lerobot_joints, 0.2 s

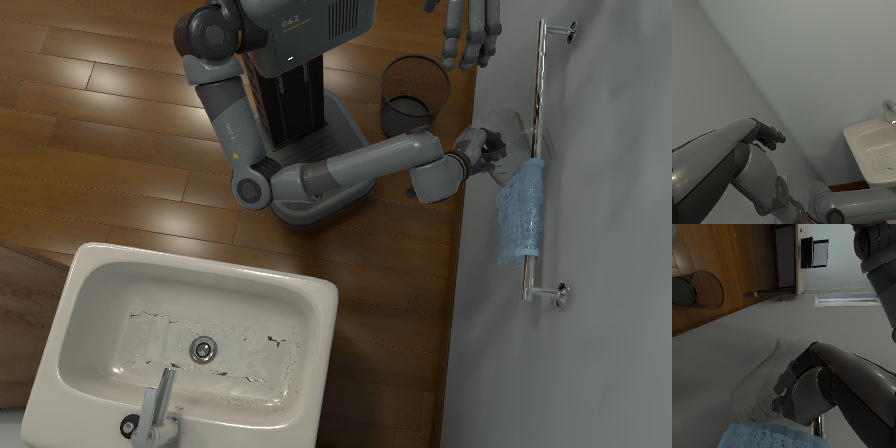R joints 51 18 -40 101 86 -66 -93, 512 186 271, 42 64 -65, -81 58 5, 2, tips 17 35 124, 24 54 124, 6 52 123, -13 55 120. L joints 104 61 -29 118 91 -102 68, 411 33 676, 22 -19 -96, -92 29 -27, 96, tips 17 13 122, 29 -106 123, 6 -107 125, -18 -107 121. Torso joints 596. Camera 719 -315 1263, -24 15 -96, 50 87 1
{"right_j1.pos": 50.9, "right_j2.pos": 18.4, "right_j3.pos": -39.5, "right_j4.pos": 100.7, "right_j5.pos": 85.7, "right_j6.pos": -66.0, "right_j7.pos": -92.7, "right_grip.pos": 2, "right_thumb_x.pos": 17.0, "right_thumb_y.pos": 34.9, "right_thumb_z.pos": 123.7, "right_index_x.pos": 24.1, "right_index_y.pos": 54.3, "right_index_z.pos": 124.4, "right_middle_x.pos": 5.6, "right_middle_y.pos": 51.8, "right_middle_z.pos": 122.7, "right_ring_x.pos": -13.3, "right_ring_y.pos": 55.2, "right_ring_z.pos": 120.5, "left_j1.pos": 104.3, "left_j2.pos": 61.4, "left_j3.pos": -29.2, "left_j4.pos": 118.4, "left_j5.pos": 91.2, "left_j6.pos": -102.2, "left_j7.pos": 68.3, "left_grip.pos": 100, "left_thumb_x.pos": 16.8, "left_thumb_y.pos": 12.6, "left_thumb_z.pos": 122.0, "left_index_x.pos": 29.1, "left_index_y.pos": -106.0, "left_index_z.pos": 123.5, "left_middle_x.pos": 5.6, "left_middle_y.pos": -106.9, "left_middle_z.pos": 124.6, "left_ring_x.pos": -18.0, "left_ring_y.pos": -107.0, "left_ring_z.pos": 121.0, "t1.pos": 596.2}

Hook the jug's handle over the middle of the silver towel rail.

{"right_j1.pos": 50.8, "right_j2.pos": 18.5, "right_j3.pos": -39.4, "right_j4.pos": 100.8, "right_j5.pos": 85.8, "right_j6.pos": -66.0, "right_j7.pos": -92.7, "right_grip.pos": 5, "right_thumb_x.pos": 17.0, "right_thumb_y.pos": 33.9, "right_thumb_z.pos": 123.7, "right_index_x.pos": 24.1, "right_index_y.pos": 57.3, "right_index_z.pos": 124.4, "right_middle_x.pos": 5.6, "right_middle_y.pos": 53.2, "right_middle_z.pos": 122.8, "right_ring_x.pos": -13.3, "right_ring_y.pos": 55.8, "right_ring_z.pos": 120.5, "left_j1.pos": 104.3, "left_j2.pos": 61.4, "left_j3.pos": -29.1, "left_j4.pos": 118.4, "left_j5.pos": 91.2, "left_j6.pos": -102.2, "left_j7.pos": 68.3, "left_grip.pos": 100, "left_thumb_x.pos": 16.8, "left_thumb_y.pos": 12.6, "left_thumb_z.pos": 122.0, "left_index_x.pos": 29.1, "left_index_y.pos": -105.9, "left_index_z.pos": 123.5, "left_middle_x.pos": 5.6, "left_middle_y.pos": -106.9, "left_middle_z.pos": 124.6, "left_ring_x.pos": -18.0, "left_ring_y.pos": -107.0, "left_ring_z.pos": 121.0, "t1.pos": 596.2}
